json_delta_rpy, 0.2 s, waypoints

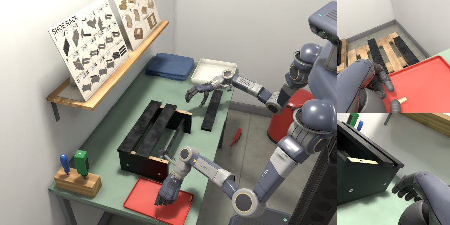R 570 -302 110, 35 38 -86, 76 42 50, 73, tips 15 3 125, 21 91 126, 4 91 126, -12 91 121, -27 91 109. L 564 312 40, 37 -1 -93, -4 -100 0, 7, tips 17 -32 106, 18 -63 108, 6 -44 74, -9 -41 66, -21 -40 59. Base. Camera 289 1013 1093, 25 -75 -62, -95 -32 0

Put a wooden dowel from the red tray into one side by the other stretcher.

{"right": {"position": {"x": -0.2, "y": 0.0, "z": -0.1}, "grip": 0.75, "thumb": {"thumb_x": 0.0, "thumb_y": -0.5, "thumb_z": 0.3}, "index": {"index_x": 0.1, "index_y": 0.2, "index_z": 0.0}, "middle": {"middle_x": 0.2, "middle_y": -0.8, "middle_z": 0.8}, "ring": {"ring_x": 0.3, "ring_y": 0.4, "ring_z": -0.2}, "little": {"little_x": -0.3, "little_y": 1.4, "little_z": -0.1}}, "left": {"position": {"x": -0.6, "y": 2.2, "z": -12.6}, "rotation": {"roll": -0.4, "pitch": -0.1, "yaw": 1.0}, "thumb": {"thumb_x": 0.0, "thumb_y": 0.2, "thumb_z": 0.0}, "index": {"index_x": -0.3, "index_y": -0.1, "index_z": -0.1}, "middle": {"middle_x": -0.4, "middle_y": 0.0, "middle_z": 0.1}, "ring": {"ring_x": 0.0, "ring_y": 0.0, "ring_z": 0.1}, "little": {"little_x": 0.3, "little_y": -0.1, "little_z": -0.6}}, "base": {"forward": -0.1, "left": 0.0, "turn_left": 0.0}}
